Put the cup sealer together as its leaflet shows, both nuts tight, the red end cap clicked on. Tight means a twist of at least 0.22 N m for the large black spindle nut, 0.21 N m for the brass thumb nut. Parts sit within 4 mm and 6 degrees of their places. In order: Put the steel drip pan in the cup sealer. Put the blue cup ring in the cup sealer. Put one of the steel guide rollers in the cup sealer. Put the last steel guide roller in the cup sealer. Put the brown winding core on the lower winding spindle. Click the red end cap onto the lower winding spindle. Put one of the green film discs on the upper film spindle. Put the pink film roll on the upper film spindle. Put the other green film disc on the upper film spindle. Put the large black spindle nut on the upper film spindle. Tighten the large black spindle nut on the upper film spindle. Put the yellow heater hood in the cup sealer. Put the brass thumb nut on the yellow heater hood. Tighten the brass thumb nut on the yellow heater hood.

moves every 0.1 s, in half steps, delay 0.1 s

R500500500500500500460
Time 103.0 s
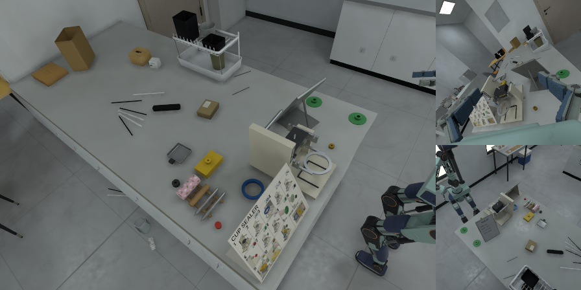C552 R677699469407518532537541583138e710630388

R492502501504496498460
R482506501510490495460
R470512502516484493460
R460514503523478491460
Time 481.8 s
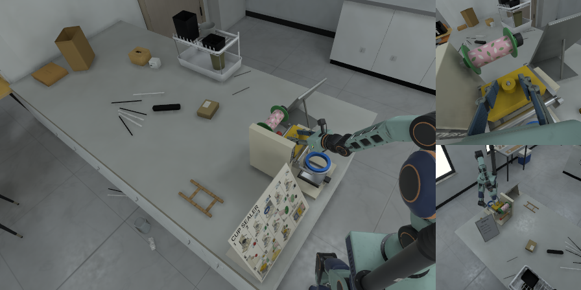C552 R557752447451555568581500559054e614642355

R522464471
R532452464502494498500
R536456468502488494504
R539474484505480488500
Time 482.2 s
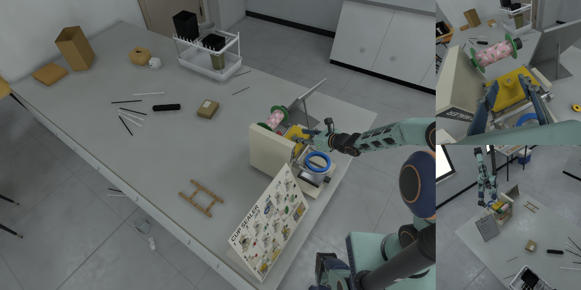C552 R561745442450555567580499560054e618637346

R536492500507470486500
R533502510507468486500
R535506512507468484500
R535508510509468485500
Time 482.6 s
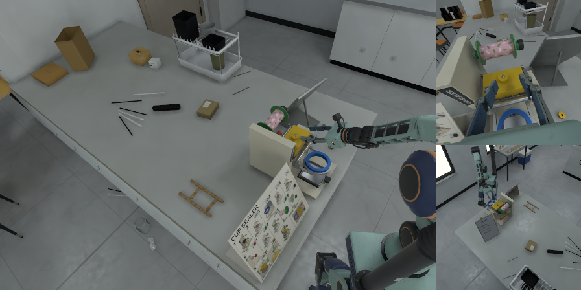C552 R570742441442557558564488576058e625636344

R539510513509466485500
R539514514509466485500
R539516516509468485500
R539520516507468484500
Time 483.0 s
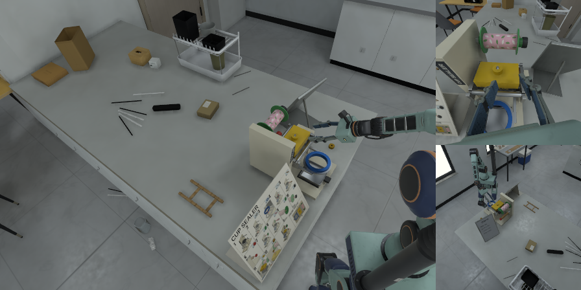C552 R578744444436561547541475588058e630638349

R539522516507468484500
R539526518509468485500
R537528520509468485500
R539530520507468484500
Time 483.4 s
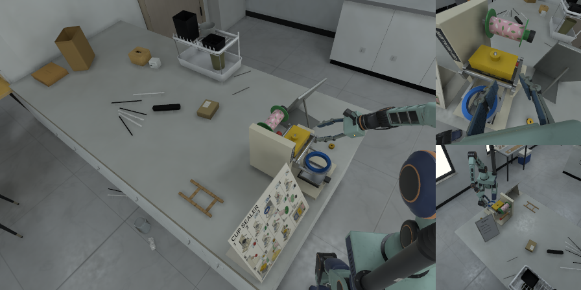C552 R587749448433566535515466593058e634643358

R537532520507468484500
R535534522509470485500
R533536522509470485500
R531536522509468485500
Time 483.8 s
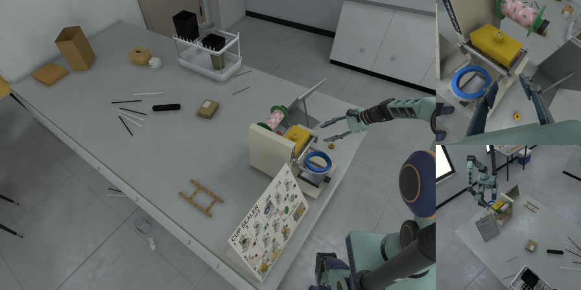C552 R595757452434572523488461591058e637650367

R527536522509468485500
R525534520509468485500
R525534520509468485500
R523534519509470485500
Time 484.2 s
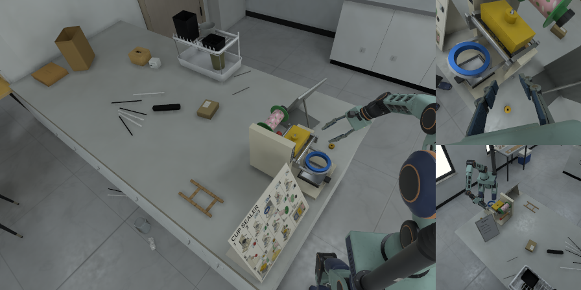C552 R601764457439578511461458582058e638658376

R521532519509470483500
R519530517509468483500
R517530517509468485500
R517530515509468485500
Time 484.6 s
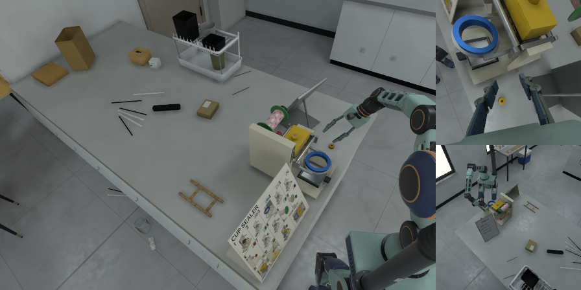C552 R606771461447585503438459567058e636666383

R515528515509468485500
R513526515509468485500
R515526515509470485500
R513524513509470485500
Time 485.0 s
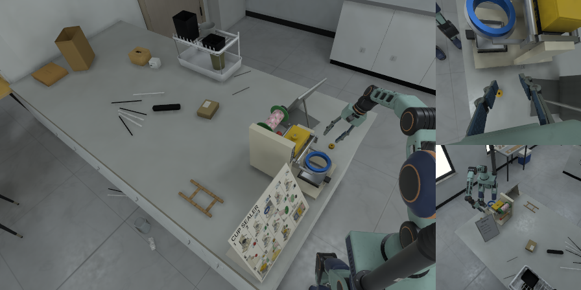C552 R609777464457590497419463546058e634673388

R513524513509468483500
R511522513509468483500
R511522513507468484500
R511522511507468484500
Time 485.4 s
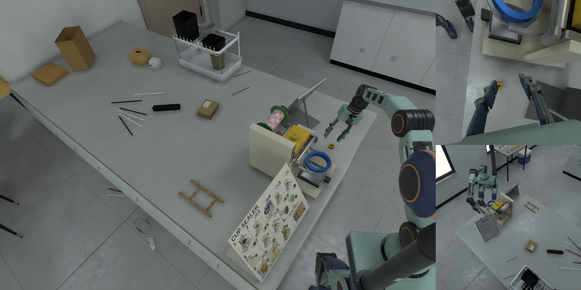C552 R612783467470595494407472523058e631678392

R509522513509468485500
R509520513509470485500
R511518511509468485500
R509518511509468485500
